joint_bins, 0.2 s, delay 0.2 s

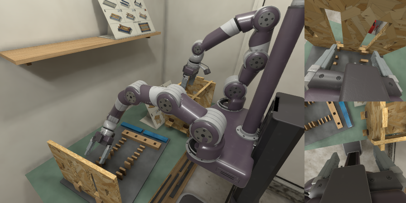R joints -14 -18 11 133 -4 44 16, 301 -140 1282, 17 0 -99, 0 -100 0, 94. L joints 4 67 18 61 117 -60 -38, 524 392 1016, -10 77 -63, 99 14 1, 94. Torso joints 899. Base. Camera -36 640 1678, 52 -68 -52, -80 -60 0

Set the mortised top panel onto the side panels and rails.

128 128 128 128 128 128 128 254 136 134 129 124 120 132 131 255 128 128 128 128
